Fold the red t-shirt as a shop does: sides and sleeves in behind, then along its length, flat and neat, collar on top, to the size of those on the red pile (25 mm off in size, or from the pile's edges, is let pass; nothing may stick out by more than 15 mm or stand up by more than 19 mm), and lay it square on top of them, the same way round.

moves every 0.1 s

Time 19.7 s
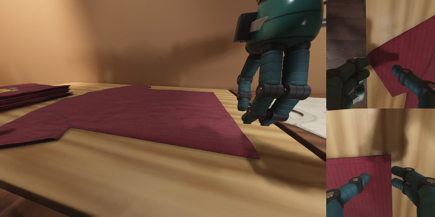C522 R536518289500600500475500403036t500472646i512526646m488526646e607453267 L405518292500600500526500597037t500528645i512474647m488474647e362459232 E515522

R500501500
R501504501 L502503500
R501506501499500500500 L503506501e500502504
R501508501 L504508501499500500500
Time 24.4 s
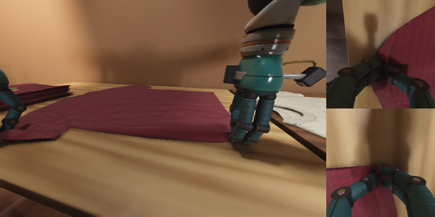C522 R538533295499600498475498403001t500490646i512507647m488509647e607463269 L410534297499600498526502597000t500510645i512495647m488493647e363452245 E515522

Rt500505500i500494499m500493499 Lm500505500
Rt500500499i500493499m500498499 Lt500501500m500505500
Rt500511495i500490496m500490495 Lt500501499m500506499
Rt500521489i500483491m500482491 Lt500490495i500508496m500508496
Rt500529483i500478487m500476487 Lt500479490i500515492m500514492
Lt500471483i500521487m500520488
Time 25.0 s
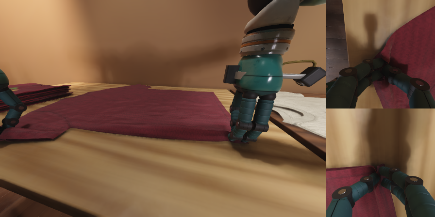C522 R538533295499600498475498403000t500491646i512505647m488507647e607463269 L410534297500600498526502597000t500509645i512497647m488495646e363452246 E515522

Lt500472484i500521488
hold
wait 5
R500500500499500500500 L500495501
R500496501498500500500 L500487502
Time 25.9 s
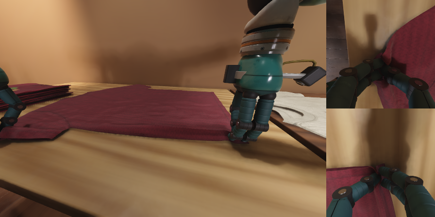C522 R538533295499600497475497403000t500491645i512504647m488506647e607463268 L410532297499600498526502597000t500508645i512498646m488495646e363452245 E515522

R500495501498500501500 L501483504
R501494501498500501500 L501482504
R501495502498500501500 L502482506
R501495503498500500500 L502483508e501502506
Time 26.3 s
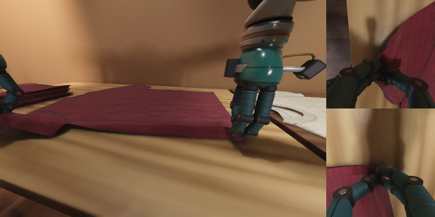C522 R538531295498600494475494403000t500492645i512504647m488506647e607462268 L411525299499600498526502597000t500508645i512498646m488495646e363452245 E515522

R501495503497500500500 L502483509
R500494503497500501500 L503482510
R501494504498500501500 L503482511
R502494504498500501500 L503482512
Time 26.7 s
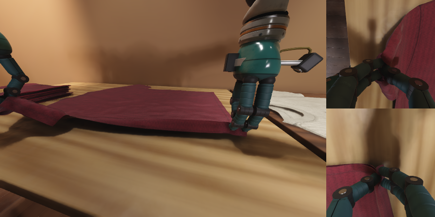C522 R539528297497600491475490404000t500492645i512504647m488506647e607461269 L412517304499600497526503597000t500508645i512498646m488495646e364452249 E515522

R502495505497500501500 L504482513
R501495505497500501500 L505482515499500500500
R501495505497500500500 L504482516
R502494505497500500500 L504482517
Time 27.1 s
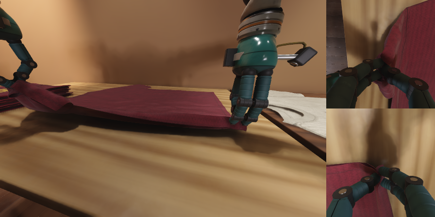C522 R539526299497599486475486404000t500492645i512504647m488506647e606460269 L414509310499600497526503597000t500508645i512498646m488495646e366449255 E515522

R502494506498500501500 L505482518
R502495507498500501500 L506483519
R502495507497500501500e497496502 L506484520
R502494507497500501500 L506484522
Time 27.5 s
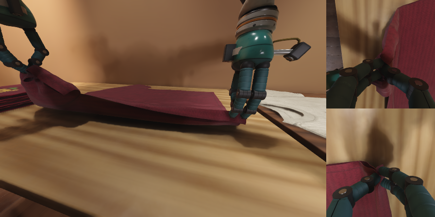C522 R540523302495598482475481405000t500492645i512504647m488506647e605459270 L416501319499600497526503597000t500508645i512498646m488495646e369445263 E515522

R502495508497500501500 L506484523
R503496508497500501500 L506485525
R503496508497500501500 L507487526
R502495509497500501500 L508488527500500501500
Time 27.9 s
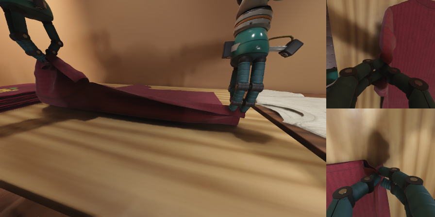C522 R541521305493597477475477406000t500492645i512504647m488506647e604459271 L419495330499600497526504597000t500508645i512498646m488495646e374441272 E515522

R503496510497500500500 L508490529
R503497510496500500500 L508493530500500500500e519488522
R503499510497500501500 L508498530
R503500510497500501500 L508502530
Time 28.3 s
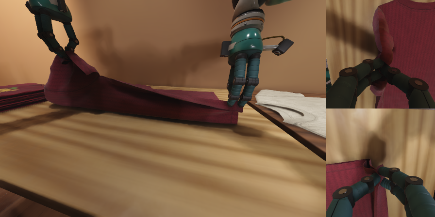C522 R542520310493596473476472407000t500492645i512504647m488506647e601459273 L422492343499600496526504597000t500508645i512498646m488495646e382436282 E515522

R503501509497500501500 L508507529500500500500
R503503509497500501500 L508509528
R503503509497500501500 L507512527
R503503508497500501500 L507513525
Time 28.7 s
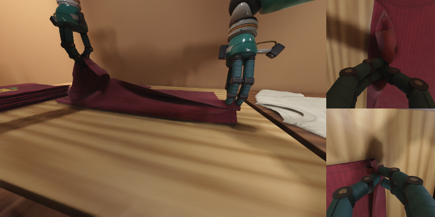C522 R543521313491594468476467409000t500492645i512504647m488506647e598461275 L425497356499600496526504597000t500508645i512498646m488495646e391436291 E515522

R502504507497500500500 L507514523500500500500
R502504507497500500500 L506514522
R502504507497500501500 L505515521
R502504506497500501500 L505516520
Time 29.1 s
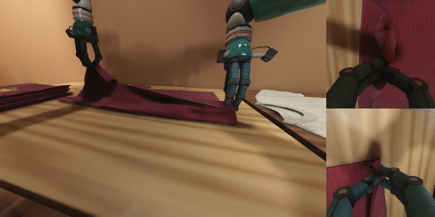C522 R544522316490593463476462411000t500492645i512504647m488506647e595463277 L428503365499600496526505597000t500508645i512498646m488495646e399439299 E515522

R502505506497500501500 L505516518
R502505506 L505516517500500500500
R502505505498500500500 L505517516
R502505505497500500500 L504517515
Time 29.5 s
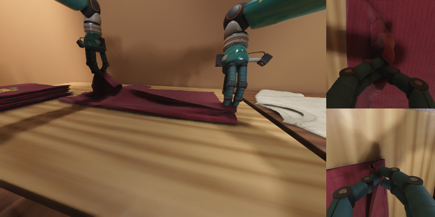C522 R545524319489591460477458412000t500492645i512504647m488506647e592465279 L430510373499600495526505597000t500508645i512498646m488495646e406443305 E515522

R501505505497500501500 L503517514
R501504504498500501500 L503517513
R501504503498500501500 L503517511
R502505503498500500500 L503517510
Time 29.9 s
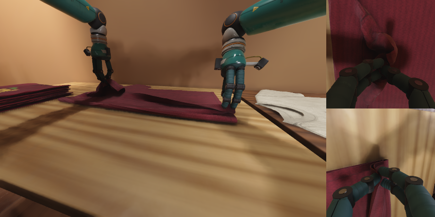C522 R545526320488589457477455414000t500492645i512504647m488506647e588467280 L431517378498600495526505597000t500508645i512498646m488495646e412448309 E515522

R501505503498500500500 L503517509
R500505503498500501500 L502518508
R501505503498500501500 L502517506
R501505502498500500500 L502516505500500500500
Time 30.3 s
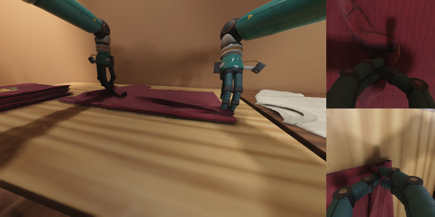C522 R546528322487588454478452415000t500492645i512504647m488506647e586469281 L432525381498600496526505597000t500508645i512498646m488495646e417454312 E515522

R500505501498500500500 L501515504
R500504501498500500500 L500514503
R500502500 L500509501
R500501500
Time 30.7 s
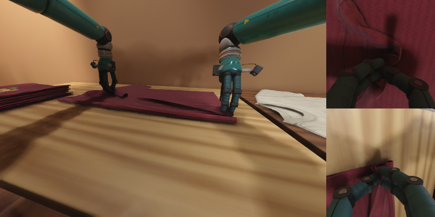C522 R546530322488587452478450416000t500492645i512504647m488506647e583470282 L432530382498600495526505597000t500508645i512498646m488495646e419458313 E515522

hold
hold
R500499499501500500500 L499494498
R499497498 L498488495e493487496
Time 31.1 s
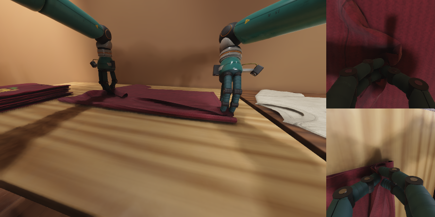C522 R546529322488587453478451416000t500492645i512504647m488506647e584470282 L432528382498600495526505596000t500508645i512498646m488495646e418457313 E515522

R499495497502500500500 L497484492
R499496497503500500500 L498483490
R499496497503500499500 L497482489
R499495497502500499500 L497481489
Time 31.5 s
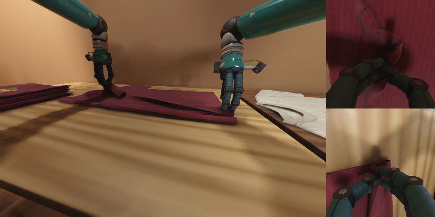C522 R545528320488589456477454414000t500492645i512504647m488506647e587468281 L431521377498600496526505597000t500508645i512498646m488495646e413450310 E515522

R499495496503500499500 L496481487
R499496495503500499500 L496481485
R498495494503500499500 L495480483501500500500
R498495494503500499500 L495481482
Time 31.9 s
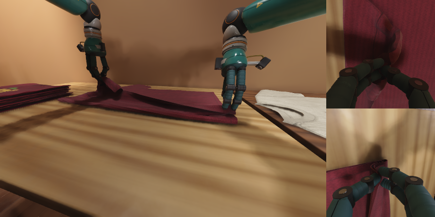C522 R545526318490591460477459412000t500492645i512504647m488506647e591466279 L429512370498600497526504597000t500508645i512498646m488495646e405444305 E515522

R498496494504500499500 L494483480
R498496494504500499500 L494484478
R498496493504500500500 L494484476
R498496492504500499500 L493485474
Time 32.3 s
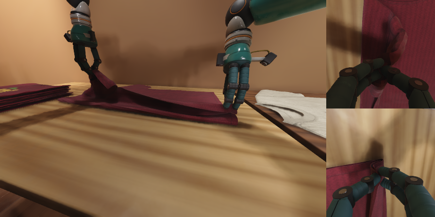C522 R544524315491594466476465409000t500492645i512504647m488506647e595464277 L426505360499600497526504597000t500508645i512498646m488495646e396440297 E515522

R498496491503500499500 L493486473
R498496491503500499500 L492487472
R497497491504500499500 L492490472
R497497491504500499500 L493493472
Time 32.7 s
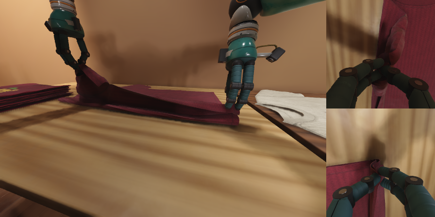C522 R543523312492596472476471408000t500492645i512504647m488506647e599462274 L423501348499600497526504597000t500508645i512498646m488495646e386438288 E515522

R498498491504500499500 L493497474
R498499492504500499500 L493500477
R497501492503500499500 L494504478
R498502493503500499500 L495508479
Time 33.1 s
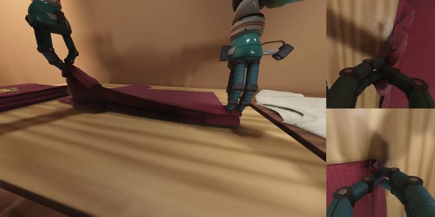C522 R542523308494597477475476406000t500492645i512504647m488506647e602460272 L421501337499600496526504597000t500508645i512498646m488495646e379440280 E515522

R499503493503500499500 L495512481500500500500
R498504493502500499500 L495514483
R498505493502500500500 L495514484
R498505494502500500500 L496514486
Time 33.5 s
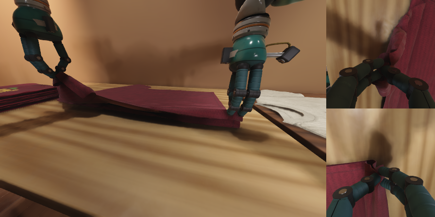C522 R541524305495598481475480405000t500492645i512504647m488506647e604461271 L419507330499600497526504597000t500508645i512498646m488495646e375442274 E515522

R499504495502500499500 L496514488
R499504496502500499500 L497513490
L498507494
R500501499 L500502498
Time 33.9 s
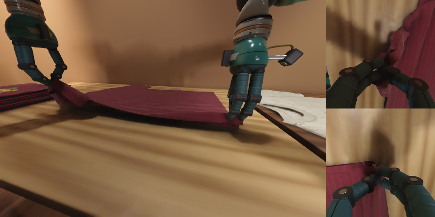C522 R541526304496598483475483405000t500492645i512504647m488506647e604461270 L418511326499600497526504597000t500508645i512498646m488495646e373443271 E515522

hold
hold
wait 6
R499501498501500500500 L499503496
R499501496e501496499 L497505491
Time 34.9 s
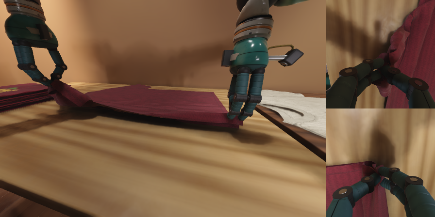C522 R541526303495599484475483405000t500492645i512504647m488506647e605461270 L418512326499600496526504597000t500508645i512498646m488495646e372443270 E515522

R499501495502500499500 L496507487
R498501495 L496508485
R498502494502500500500 L496509484
R499503493503500499500 L495510483
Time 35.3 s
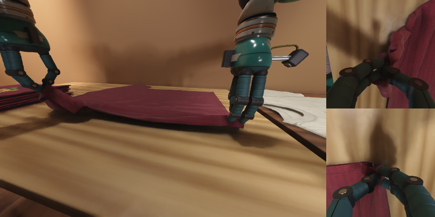C522 R540526301496599486475486404000t500492645i512504647m488506647e605459270 L416515320499600497526504597000t500508645i512498646m488495646e370445265 E515522

R499503492503500499500 L495511481
R498503492503500499500 L494512480e492508483
R498503492 L494513480e492509482
R498503492502500499500m500478488 L495512480e493508482
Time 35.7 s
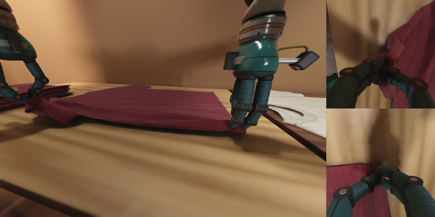C522 R539528298498600490475490404000t500492645i512504647m488506647e607459269 L414520311499600497526503597000t500508645i512498646m488495646e367448258 E515522

R498504492503500499500 L494512479
R498503492 L494512480
R498503493502500500500 L494512481
R498503493 L494511483
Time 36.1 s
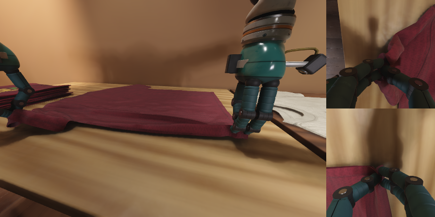C522 R538529294498600494475494403000t500492645i512504647m488506647e607460268 L411526302499600497526504597000t500508645i512498646m488495646e364450250 E515522

R499503494501500500500 L494510484
R499502495501500499500 L495509485
R499502495501500499500 L496507487
R499502496501500500500 L497506490
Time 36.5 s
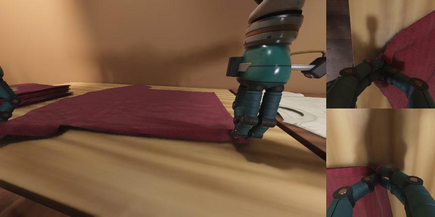C522 R538530292499600496475496403000t500492645i512504647m488506647e608460268 L409530296499600497526504597000t500508645i512498646m488495646e363451244 E515522

R500501498501500500500
L500501498
hold
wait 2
B499500500
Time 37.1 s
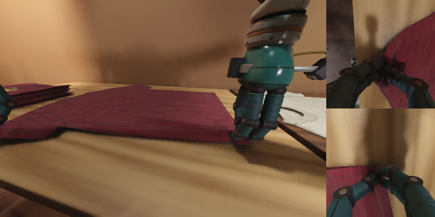C522 R538531292499600497475497403000t500492645i512504647m488506647e608460268 L409531294499600496526504597000t500508645i512498646m488495646e363451242 E515522

B491500500
B477500500
B461500500
L498498496 B450500500
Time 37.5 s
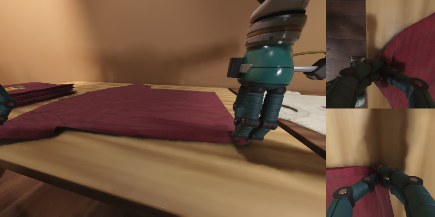C522 R538531292499600496475496403000t500492645i512504647m488506647e608460267 L409531294499600496526504597000t500508645i512498646m488495646e363451242 E515522

B446500500
B448500499
B457500499
B470500500
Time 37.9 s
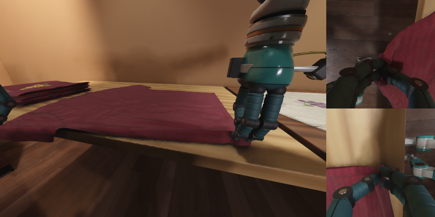C522 R538530292499600497475497403000t500492645i512504647m488506647e608460268 L409530295499600497526503597000t500508645i512498646m488495646e363451243 E515522

B486500500
hold
hold
hold
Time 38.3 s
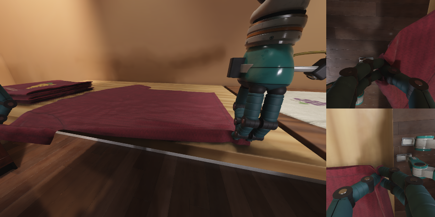C522 R538531292499600497475497403000t500492645i512504647m488506647e608460267 L409531294499600496526504597000t500508645i512498646m488495646e363451242 E515522

hold
hold
hold
hold
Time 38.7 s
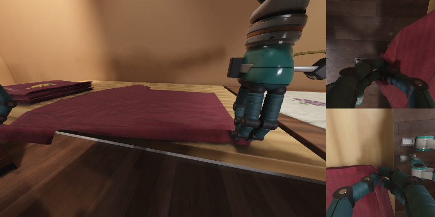C522 R538531292499600497475497403000t500492645i512504647m488506647e608460268 L409530294499600496526504597000t500508645i512498646m488495646e363451242 E515522

hold
hold
hold
hold
hold
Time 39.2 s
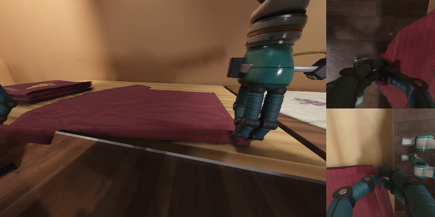C522 R538531292499600497475497403000t500492645i512504647m488506647e608460268 L409530294499600496526504597000t500508645i512498646m488495646e363451242 E515522

L501495502
L501490503
L501488505
L502488505
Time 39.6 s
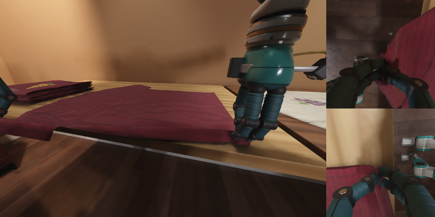C522 R538531292499600497475497403000t500492645i512504647m488506647e608460268 L409526296499600497526504597000t500508645i512498646m488495646e363451242 E515522

L502488507
L502487508
L503487509
L503487510
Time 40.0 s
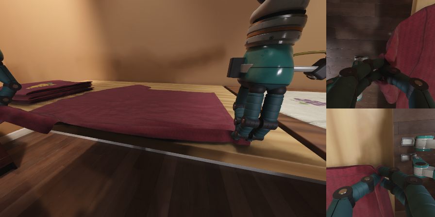C522 R538531292499600497475497403000t500492645i512504647m488506647e608460268 L410521300499600496526504597000t500508645i512498646m488495646e364450245 E515522

L503488511
L503489512500499500500
L504489513
L505489516
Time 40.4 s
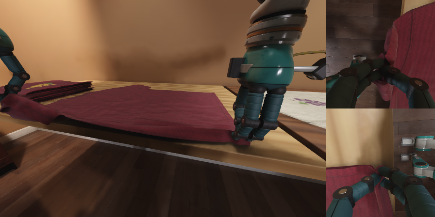C522 R538531292499600497475497403000t500492645i512504647m488506647e608460268 L412516305499600496525504597000t500508645i512498646m488495646e365449250 E515522

R500499501499500500500 L505489518
R501497503498500501500 L505490519
R501496504497500501500 L506491521
R501497504496500501500 L507493522
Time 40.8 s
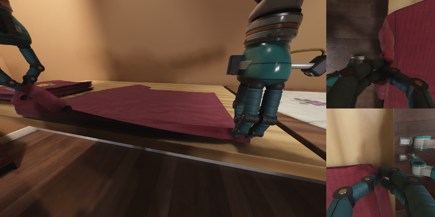C522 R538529293498600493475493404000t500492645i512504647m488506647e608460268 L414511314499600496525504597000t500508645i512498646m488495646e367446258 E515522

R501497504496500501500 L506496522
R501496504496500501500 L506499522
R502496505496500501500 L506500523
R502497506496500501500 L506501523
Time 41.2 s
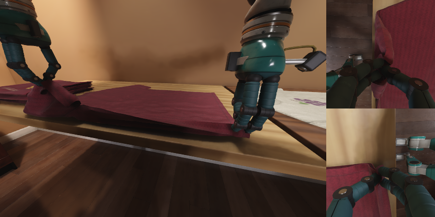C522 R539528295497599487475487404000t500492645i512504647m488506647e607460268 L417511324499600496525504597000t500508645i512498646m488495646e371444267 E515522

R502498506495500502500 L506503524
R501498506495500502500 L507503524500500500500
R501498507495500501500 L507503524499500500500
R502498507494500501500 L507504523e515494521
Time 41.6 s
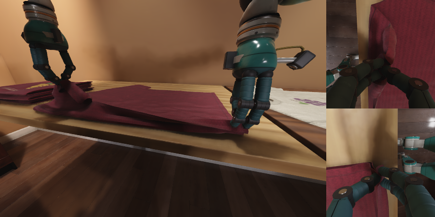C522 R539527297495598479475479406000t500492645i512504647m488506647e606461270 L419512334499600495525505597000t500508645i512498646m488495646e376443277 E515522

R502498507494500502500 L506505523
R502498507494500502500 L506505523
R502499507494500502500 L506507521
R503499508494500501500 L506508521499501500500
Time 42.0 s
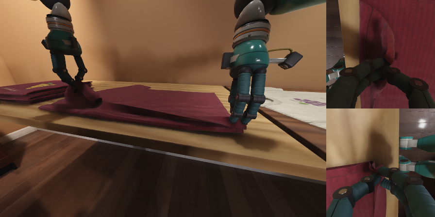C522 R540526300492595470476469408000t500492645i512504647m488506647e604462271 L422515344499600495525505597000t500508645i512498646m488495646e383442285 E515522

R503500508494500501500 L506510521
R502500508495500502500 L506510521
R502500508495500502500 L505510519
R502500507494500501500 L505509519
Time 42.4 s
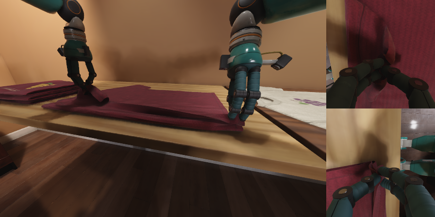C522 R541526304490592462477461411000t500492645i512504647m488506647e601464273 L424519353499600494526506596000t500508645i512498646m488495646e389443293 E515522

R502502508494500501500 L505508519500500500500
R503502508494500501500 L505508518e517502515
R502503507495500501500 L505507517
R502503506495500502500 L505506517500499501500
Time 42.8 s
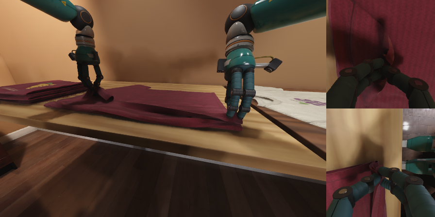C522 R542527307488588454478453415000t500492645i512504647m488506647e597466276 L426522361499600493526507596000t500508645i512498646m488495646e396445299 E515522

R502503506495500502500 L505507516
R502503507496500501500 L504506516499500500500
R501503506496500501500 L504505514
R501503505496500501500 L504505513
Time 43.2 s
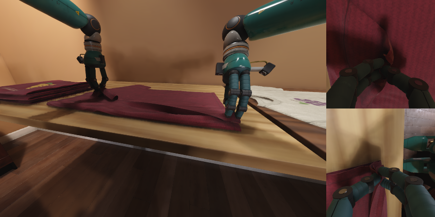C522 R542528309486584448479446418000t500492645i512504646m488506647e593469278 L428525368498600492525508596000t500508645i512498646m488495646e403448305 E515522

R502504504496500501500 L503505513
R502504505497500501500 L503505512
R501503504497500500500 L503504511
R501502503497500500500 L503504509
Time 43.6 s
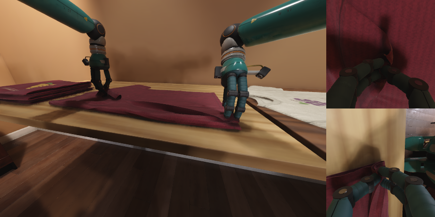C522 R543529311485581444479442421000t500492645i512504646m488506647e589471279 L429527373498600492525508596000t500508645i512498646m488495646e408451308 E515522

R500501502 L501502505
L501500502
hold
L500500500499500500500
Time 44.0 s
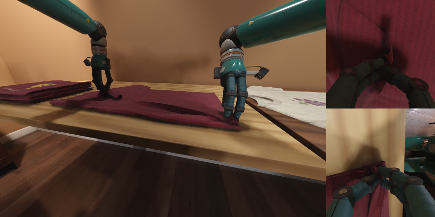C522 R543529311485581443479441422000t500492645i512504646m488506647e588471280 L430527374498600492525508596000t500508645i512498646m488495646e410452309 E515522

hold
hold
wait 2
R501501502 L500502501
R502502503 L500505503
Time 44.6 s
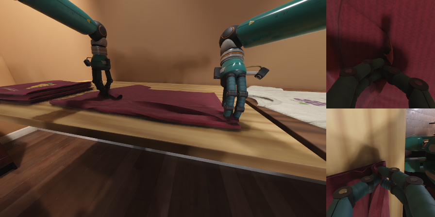C522 R543529312485581443479441422000t500492645i512504646m488506647e588471280 L430527374498600491525509596000t500508645i512498646m488495646e411452309 E515522

R501502504 L501507503
R501502505 L501508503
R501501505 L501507503
R501501503 L501506502
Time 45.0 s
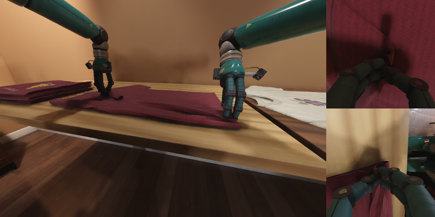C522 R543530314485581443479441422000t500492645i512504646m488506647e586472281 L430530375498600491525509596000t500508645i512498646m488495646e413455311 E515522

R501501502
hold
hold
hold
R501500501502500500500t500524485i500481489m500480489 L500501503t500475486i500518490m500519490
